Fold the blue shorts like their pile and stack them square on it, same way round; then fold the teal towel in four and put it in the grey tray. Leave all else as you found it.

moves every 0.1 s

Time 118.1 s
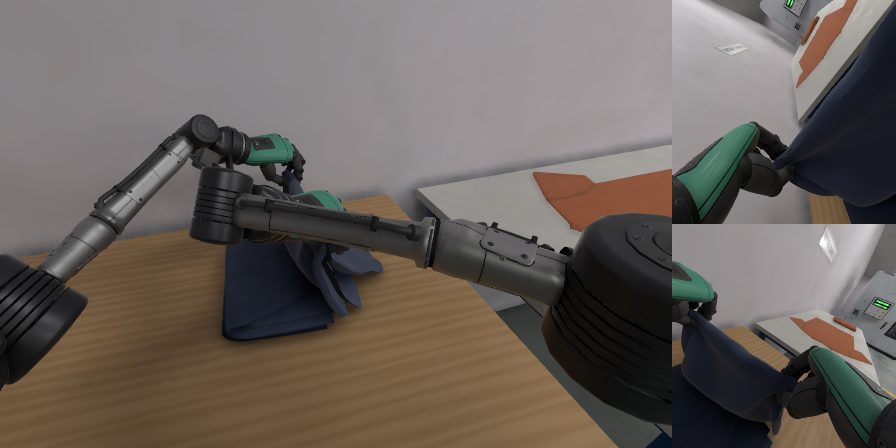C533 R489577354501592539579475556003t514543622i521560626m504560625r487554622l472556609e546540283 L474577408513587548411532468004t518459622i522440626m504441625r487447622l473446609e419559302 E514524

R497505499 L497505499
R495510498e495502500 L495510498
R494512498e497503499 L494513498
R495510498e496504499 L494511498
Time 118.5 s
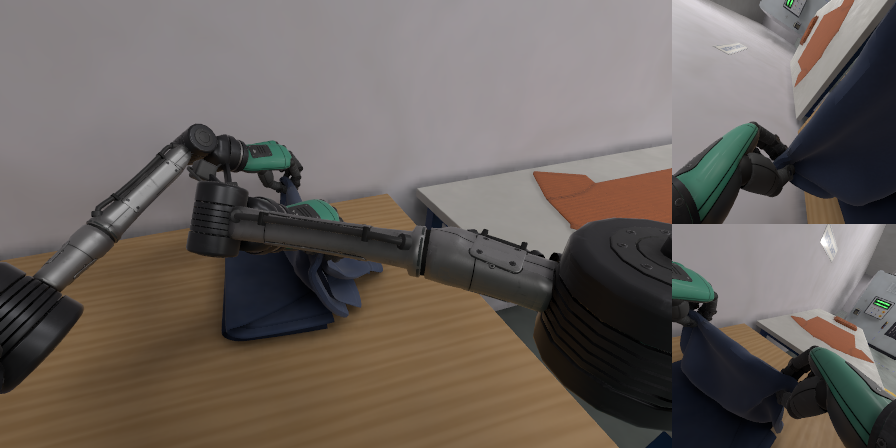C534 R488580354501592540579475556003t514543622i521560626m504560625r487554622l472556609e545541283 L472580407513587548411532468004t518459622i522440626m504441625r487447622l473446609e418561301 E514524

R497507498 L497507499
hold
hold
L500499500
hold
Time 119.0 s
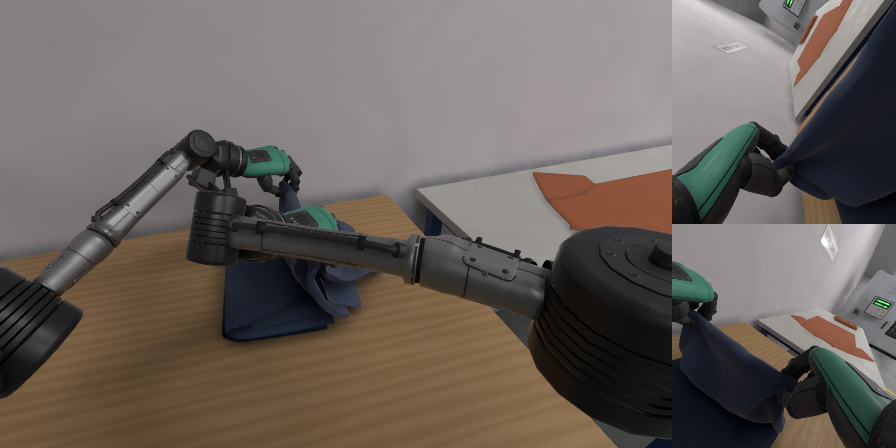C533 R487582353501592540579475556003t514543622i521560626m504560625r487554622l472556609e544543283 L471582407513587548411532468004t518459622i522440626m504441625r487447622l473446609e418562301 E514524

hold
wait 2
B497506500
B491516500
B486524499
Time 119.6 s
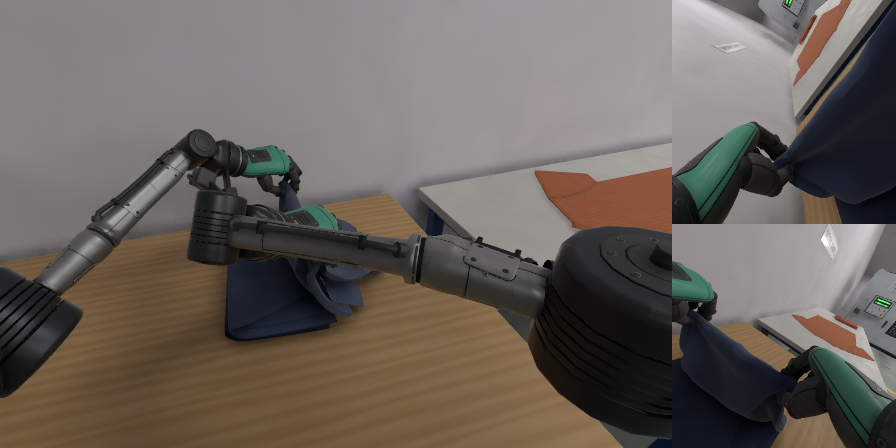C534 R487582353501592539579475556003t514543622i521560626m504560625r487554622l472556609e541542282 L471582407513587548411531468004t518459622i522440626m504441625r487447622l473446609e415561300 E514524

B484528500
B485527500
B489519500
B495508500
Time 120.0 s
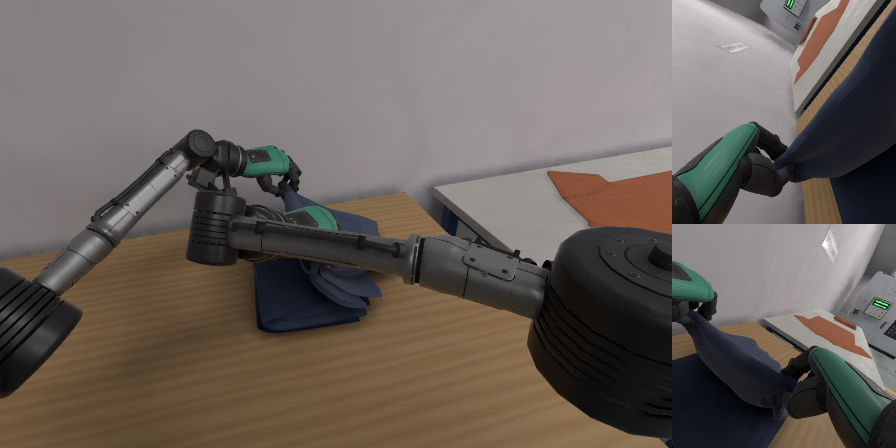C533 R487582354502592540579474556003t514543622i521560626m504560625r487554622l472556609e545543284 L472582408514586548411532468004t518459622i522440626m504441625r487447622l473446609e419562301 E514524

hold
hold
hold
hold
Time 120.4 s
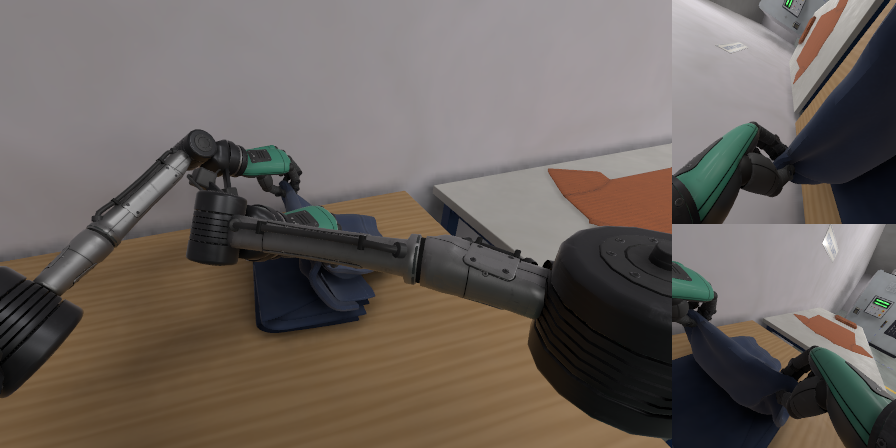C534 R487582353501592539579475556003t514543622i521560626m504560625r487554622l472556609e543542283 L471582407513587548411532468004t518459622i522440626m504441625r487447622l473446609e417562300 E514524

hold
hold
hold
hold
